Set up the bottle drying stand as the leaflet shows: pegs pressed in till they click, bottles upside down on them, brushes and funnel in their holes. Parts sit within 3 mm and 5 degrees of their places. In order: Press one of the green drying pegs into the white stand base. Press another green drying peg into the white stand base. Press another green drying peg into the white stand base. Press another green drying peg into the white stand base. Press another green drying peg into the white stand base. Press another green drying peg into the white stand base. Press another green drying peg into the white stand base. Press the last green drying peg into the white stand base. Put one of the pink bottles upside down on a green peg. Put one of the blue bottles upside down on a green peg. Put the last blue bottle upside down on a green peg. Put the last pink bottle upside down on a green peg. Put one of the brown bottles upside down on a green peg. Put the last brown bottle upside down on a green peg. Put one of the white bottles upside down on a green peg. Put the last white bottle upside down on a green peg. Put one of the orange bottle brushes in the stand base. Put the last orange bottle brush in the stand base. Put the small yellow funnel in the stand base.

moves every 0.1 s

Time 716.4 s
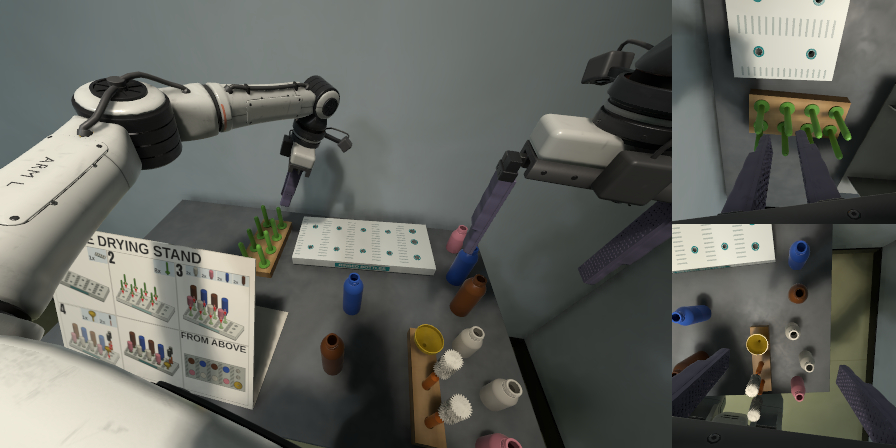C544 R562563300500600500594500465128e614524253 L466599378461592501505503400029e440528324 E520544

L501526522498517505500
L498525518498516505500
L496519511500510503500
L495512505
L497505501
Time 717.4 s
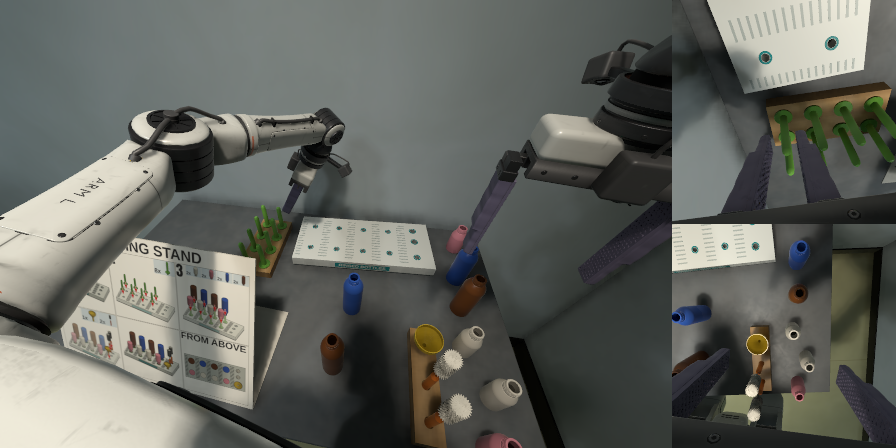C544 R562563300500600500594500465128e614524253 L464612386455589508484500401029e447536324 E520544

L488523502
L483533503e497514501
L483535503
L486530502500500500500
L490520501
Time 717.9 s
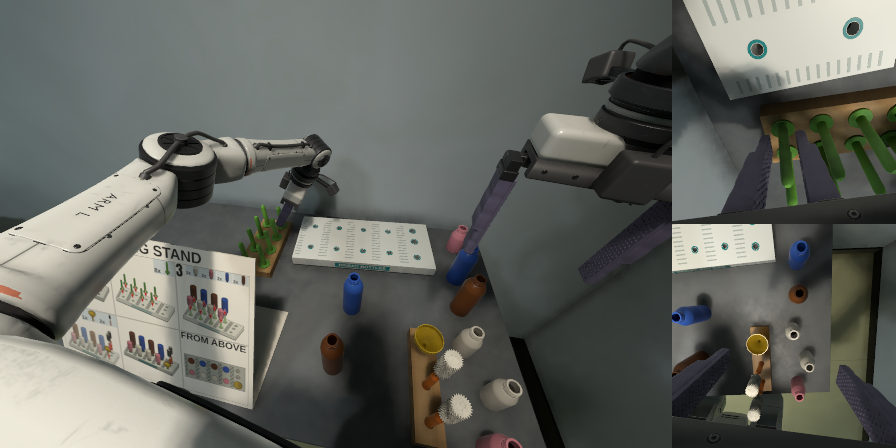C544 R562563300500600500594500465128e614524253 L456627387455589507484500401029e445544324 E520544

L495510501
L498503501
hold
hold
L500501500500500500471
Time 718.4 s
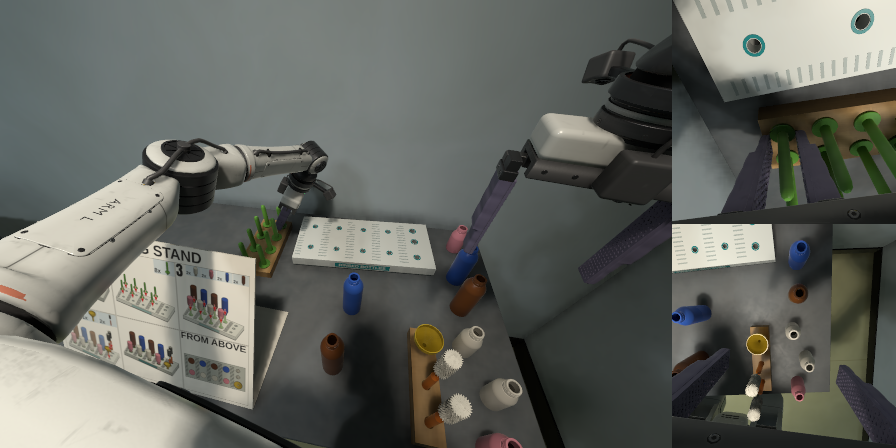C544 R562563300500600500594500465128e614524253 L455630387455589507484500401029e445545324 E520544

hold
hold
hold
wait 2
L500498500
L500493500
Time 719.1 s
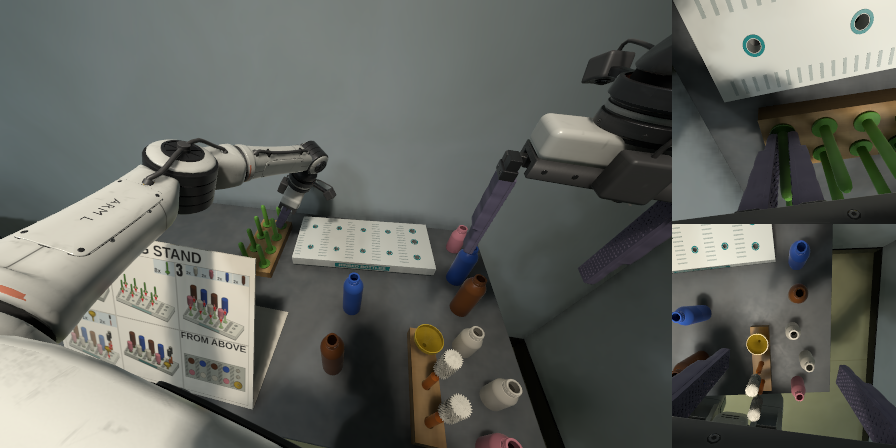C544 R562563300500600500594500465128e614524253 L455630387455589507484500401011e445545324 E520544

L502484501500502500500
L505475501500506500500
L514470500500510500500
L525468500500514500500
L534471499500516500500
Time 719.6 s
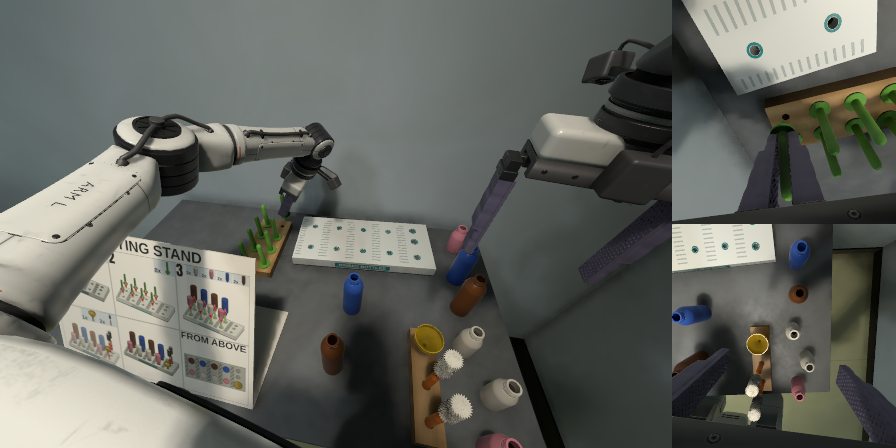C544 R562563300500600500594500465128e614524253 L461616387457589514469500405011e441537324 E520544

L540475498500517500500e513483500
L542479498500517500500e518486500
L544483498499517500500e521489498
L546487497500518500500
L548489497500518500500
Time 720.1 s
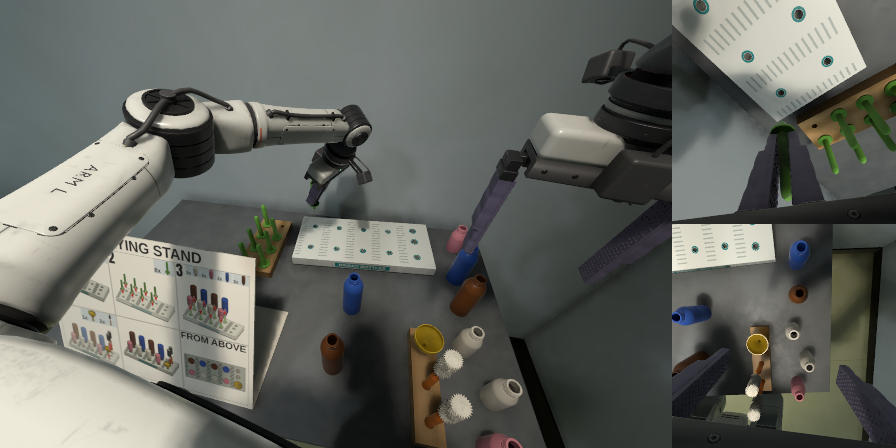C544 R562563300500600500594500465128e614524253 L485605386464589527440500420011e451530323 E520544

L548492496500517500500
L548496496500517500500
L549501495500518499500
L549503495501518499500
L548506496501517500500e529504490
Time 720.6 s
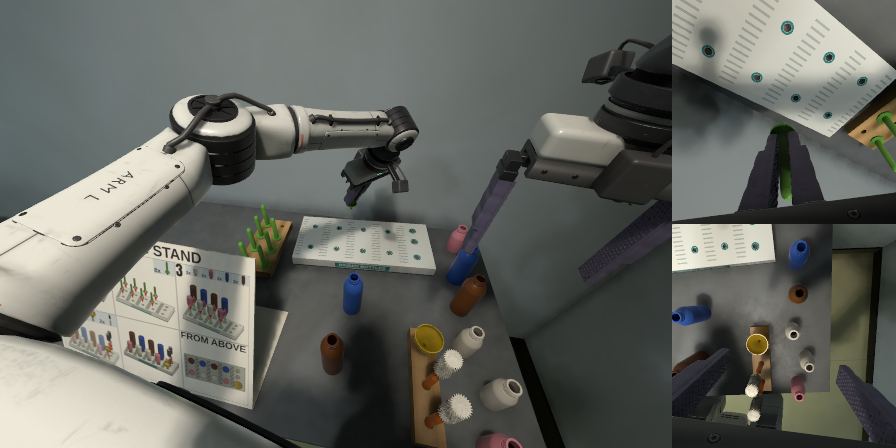C544 R562563300500600500594500465128e614524253 L512603383475589538417500445011e465531320 E520544

L548510495500517500500
L546516495500518499500
L542521496501518499500
L534525497501516499500
L524530499500515500500
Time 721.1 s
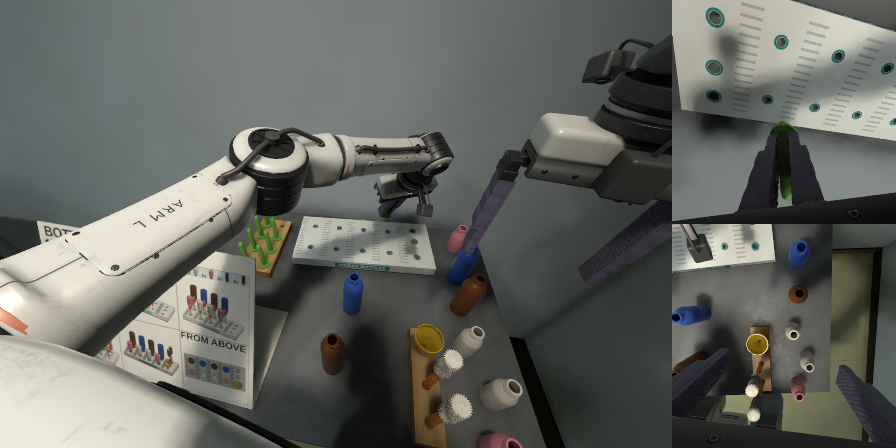C544 R562563300500600500594500465128e614524253 L536613381488589544403500475011e480539314 E520544

L513527500500511500500
L505519500
L501509500
L500504500
hold
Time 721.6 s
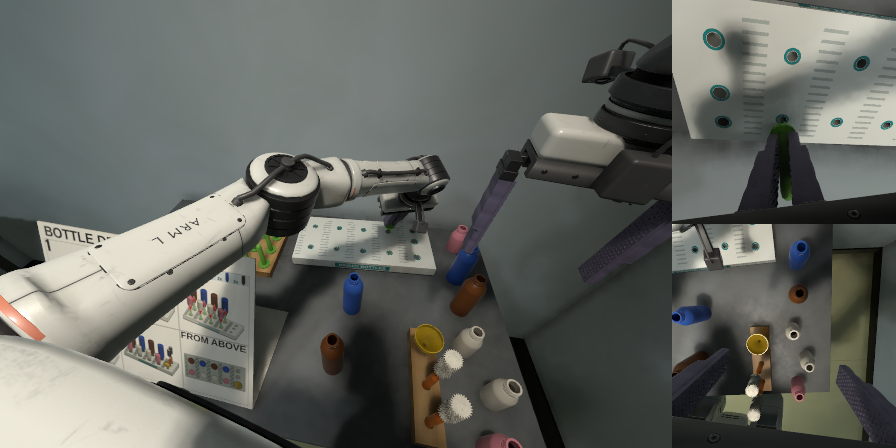C544 R562563300500600500594500465128e614524253 L539622381493589545401500484011e482544312 E520544

hold
hold
L500500500
L500502500
L500505499
L500508499
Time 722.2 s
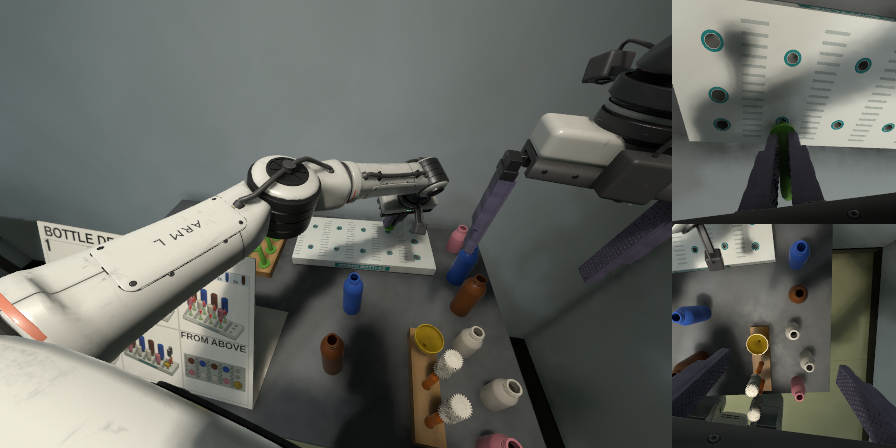C544 R562563300500600500594500465128e614524253 L539624381493589545401500484011e482545312 E520544

L500511500
L500513500
L501514500
L500514500
L500514500
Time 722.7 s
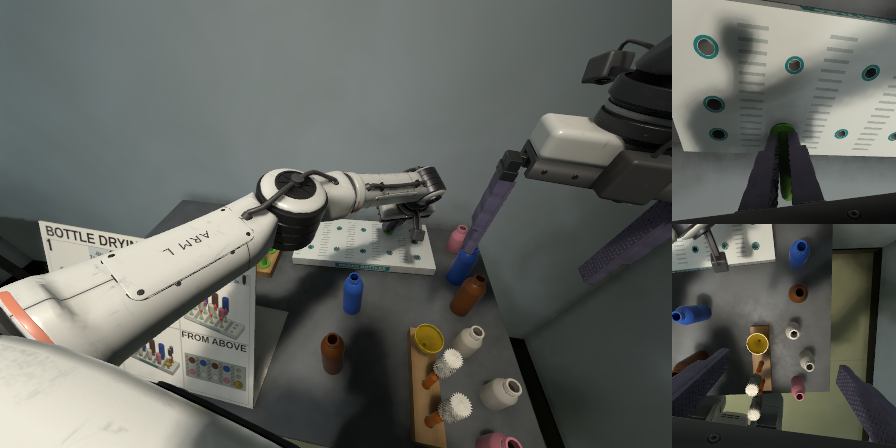C544 R562563300500600500594500465128e614524254 L539628381492589546401500484011e484549310 E520544

L500510499
L501505499
L501501499
L501500499
hold
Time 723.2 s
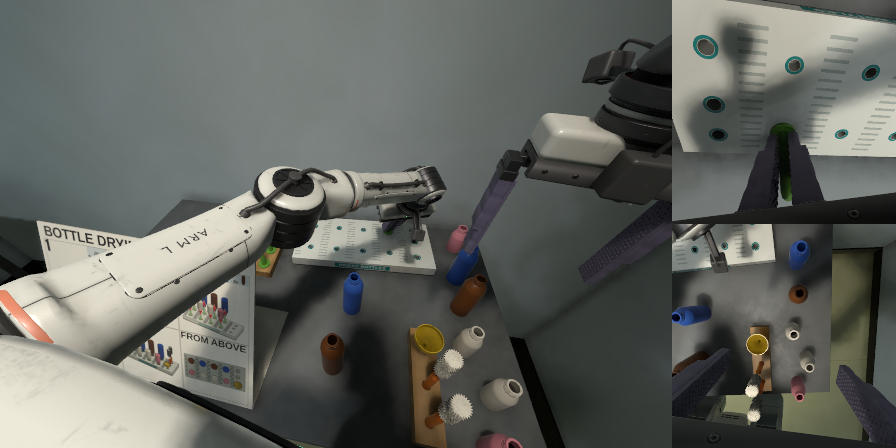C544 R562563300500600500594500465128e614524253 L539628381492589545401500484011e484548310 E520544

hold
hold
L501499500
L501498500
hold
hold
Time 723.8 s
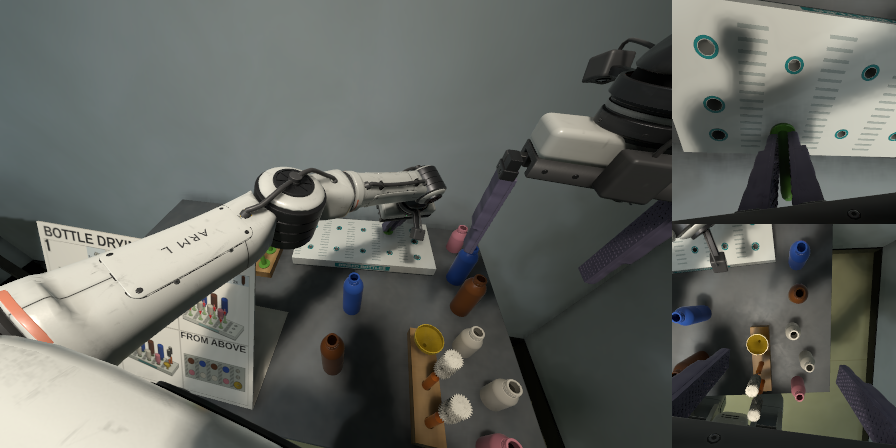C544 R562563300500600500594500465128e614524253 L539628381492589545401499484011e484548310 E520544

L501499500
L501501500500500499518
hold
hold
hold
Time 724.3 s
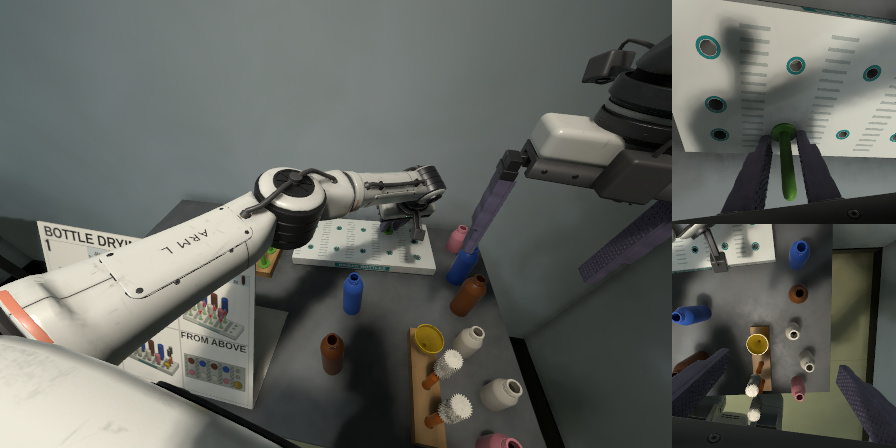C544 R562563300500600500594500465128e614524253 L539628381493589545401500484029e484548310 E520544

L499500500
L500496498
L500490495e494487506
L501478489
L501468484
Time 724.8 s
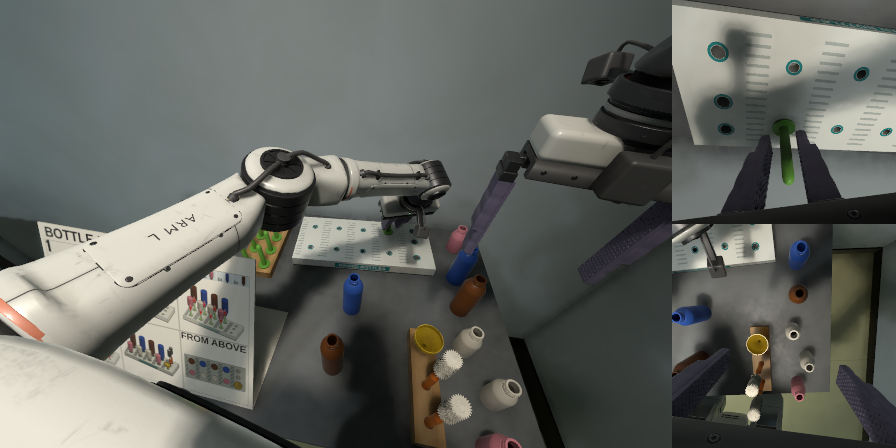C544 R562563300500600500594500465128e614524253 L540621377493589545401500484029e480543313 E520544

L498463481499499500500
L491462481497498500500
L476466485494496499500
L462473490492493498500e460477514
L453481495490491497500e456483513
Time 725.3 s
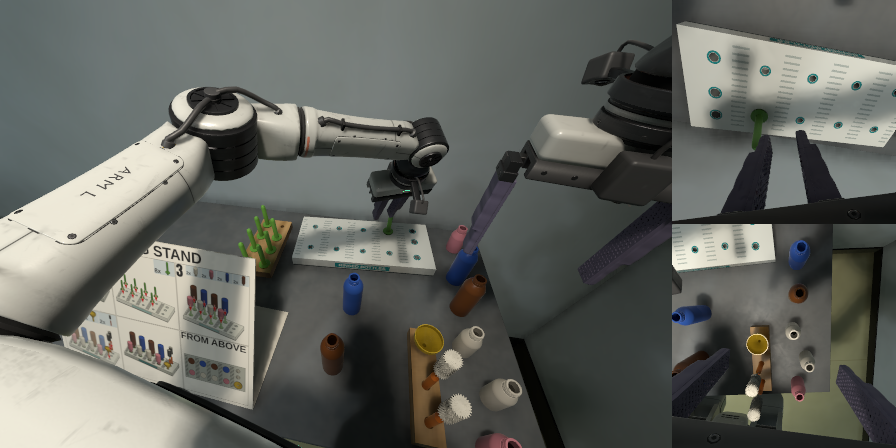C544 R562563300500600500594500465128e614524253 L528603369493593537403502477029e465529320 E520544

L450486498490491497500e453489510
L449489501491492497500e453492507
L448491502491492498500
L448493504491491498500
L448495504491491497500
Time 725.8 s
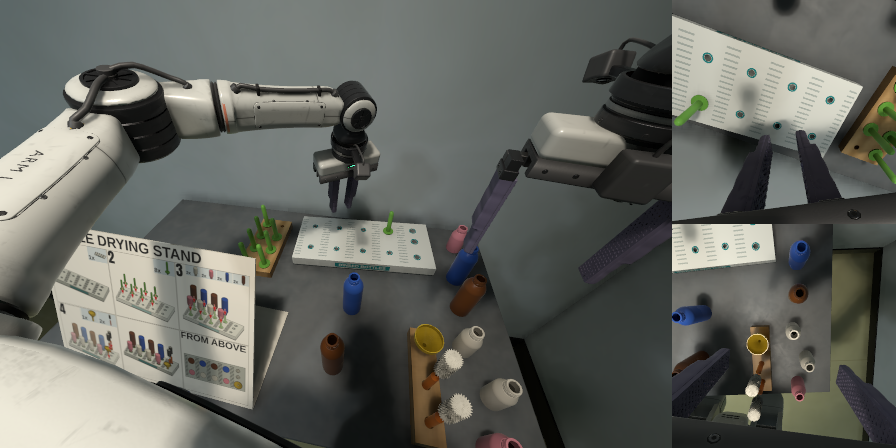C544 R562563300500600500594500465128e614524253 L499598370494598520408502461029e439525323 E520544

L448497504492492497500
L448498504492492498500e463499494
L449501505492492498500
L450503506493492497500
L450509505494492497500
